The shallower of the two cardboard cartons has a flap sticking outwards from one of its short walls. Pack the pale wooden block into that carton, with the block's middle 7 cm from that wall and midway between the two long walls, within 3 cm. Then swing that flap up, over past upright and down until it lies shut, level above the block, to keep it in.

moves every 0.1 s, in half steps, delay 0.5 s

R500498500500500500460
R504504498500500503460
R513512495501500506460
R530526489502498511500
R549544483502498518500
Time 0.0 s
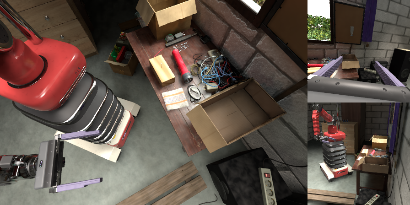C565 R447615261598508516515505401128

R566558476501498526460
R579566473503500530460
R587566469502502531460
R591562469501504530460
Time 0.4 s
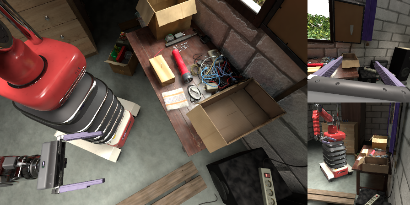C565 R450618260598512517516506401121

R594556469501508530460
R597552471501512530460
R600544474499514529460
R604538479499514526460
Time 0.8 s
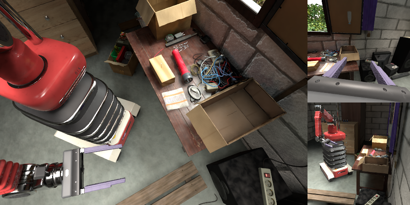C565 R466631254594530518515511402085

R606532483498518523460
R607528488498520523460
R607522495499522522500
R609518502499524519500
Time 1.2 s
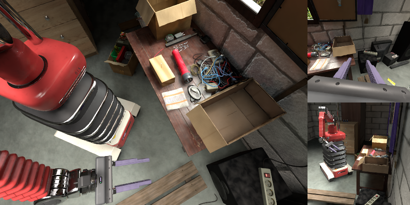C565 R487643248586549512507514401049

R608514511499526519500
R605510521500528517500
R603506532499530514500
R597506543498532513500
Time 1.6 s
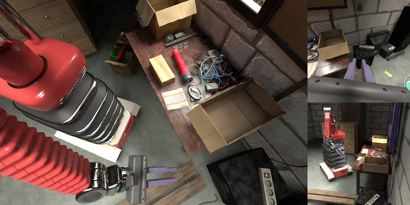C565 R510650246578563502492513401013

R592506554499534512500
R585504563499536512500
R573506577500536510500
R565506584501536508500
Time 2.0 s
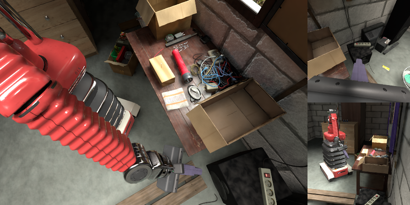C565 R532653250568572487471510405000

R553506590500536507500
R540508598500534507500
R527508603498534506500
R516512605498534506500
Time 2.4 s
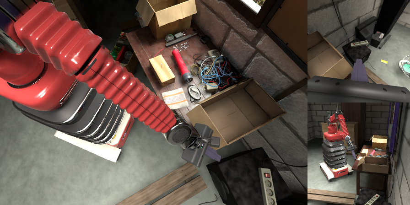C565 R549655264557577471448507415000

R509516600496528505500
R505524585498524503500
R506538563499518502500
R507550542499510502500
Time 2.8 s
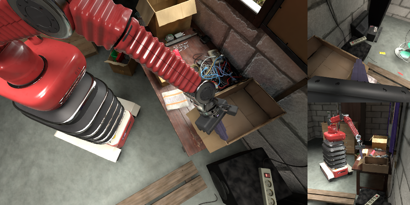C565 R558657284543580458427503431000

R508556523
R509554511
R508542503
R506528502
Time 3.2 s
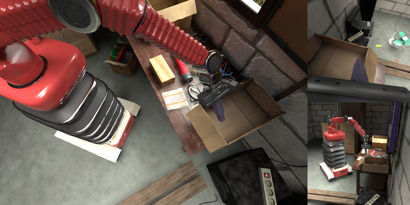C565 R560663302533580450416500446000

R503512502501500498500
R502504501
hold
hold
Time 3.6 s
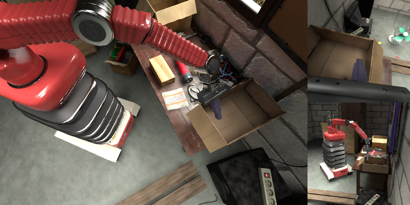C565 R562674305531580449415499447000

hold
hold
hold
R500494500
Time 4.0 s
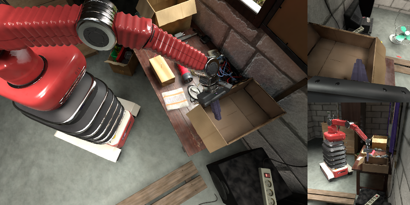C565 R562676305532580449415500447000

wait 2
R497496500
R494496498
R489496495
R478494489
R469494485
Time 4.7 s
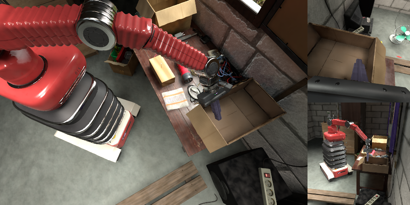C565 R562676305532580449415500447000

R462494480
R456494478
R453492476
R453492476
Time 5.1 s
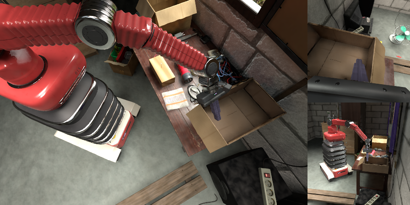C565 R561676304532580449415500447000

R456494478
R463494483
R473496486
R484496491
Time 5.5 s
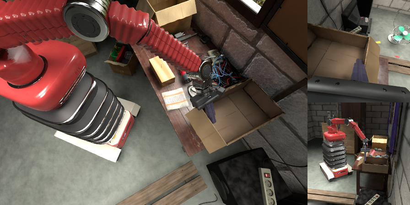C565 R553675300532580449415501447000

R491498496
hold
hold
hold
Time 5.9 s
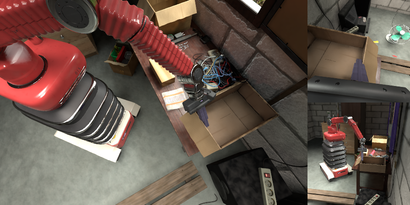C565 R544674296532580449415501447000

R502486501
R502472501
R502452504
R500438507500500500540
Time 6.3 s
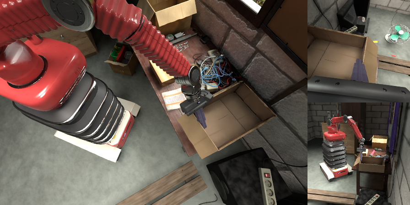C565 R543674295532580449415500447000

R493436520500502500540
R484444536499502502540
R472462559500502503540
R461480578502504501540
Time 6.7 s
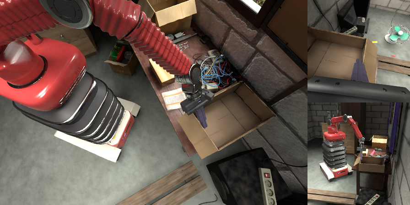C565 R543669295532580449415500447000

R454492588502504501540
R452498594502504501540
R451500595502504501540
R451500595502504501540
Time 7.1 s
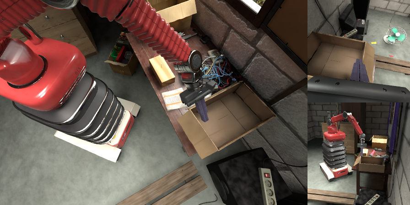C565 R540658303531580449415500448009

R452500594500504503540
R452500594502504504540
R451500595503504502540
R450502594502504501540
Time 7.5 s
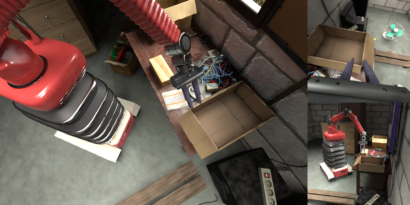C565 R530657322530580449413501450045

R452500594502504501540
R451500595502504501538
R451500595502504501500
R451502595
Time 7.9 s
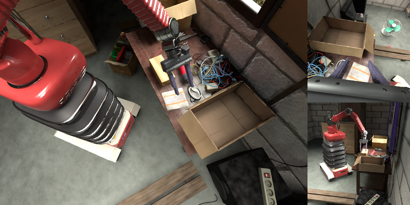C565 R520658342528581449412500452081

R452500594503504502500
R452500594
R452500594502504501500
R452500594500504503500
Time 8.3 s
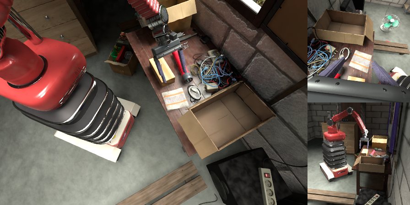C565 R509658362527581448411501455117

R457500585
R463500572502502501500
R473498552
R484498533502502501500
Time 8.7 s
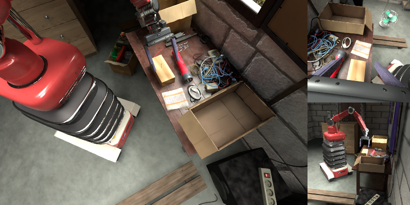C565 R499659382525582449410501457128

R492498514
hold
R500498500
hold
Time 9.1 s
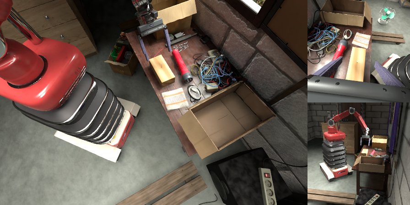C565 R491659398524582449409500459128

hold
hold
R502508497500500500486
R505520494
R507538487
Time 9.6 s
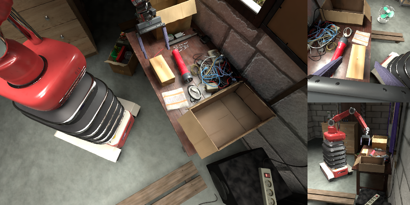C565 R490659399523583449409500459128

R510556483
R515572476
R516578474
R514576473
R514566478
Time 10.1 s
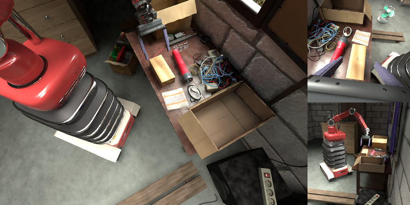C565 R491664398523583449409500459116

R509552484
R507536490501500498461
R505522494
R502510494
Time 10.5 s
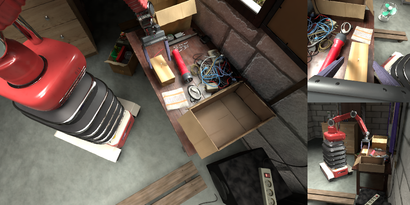C565 R495680393522583449409499459114

R501502498
hold
R499498502
hold
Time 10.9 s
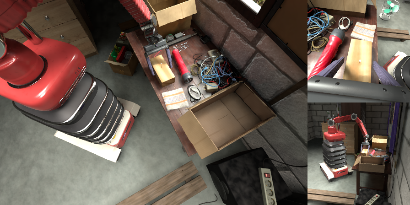C565 R496689390523583449409500460114

hold
hold
R500486500
R498472499
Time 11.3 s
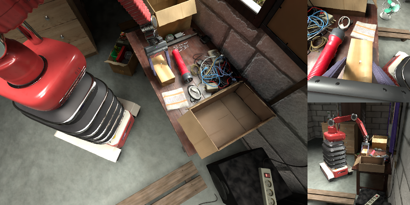C565 R496690390523583449409500459090

R501446498
R504422498
R512410487
R521410471
R532418452500500500500
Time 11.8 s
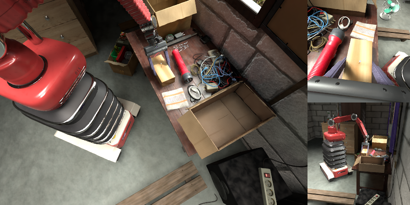C565 R496688390523583449409500459090

R542424439500498500500
R547430431
R551434429498498499500
R554442425498498499500
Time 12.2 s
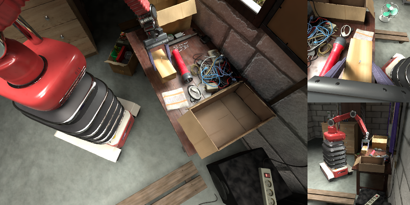C565 R499671387523583449409500459090

R554452421
R557468418498498499500
R558480416
R559488414
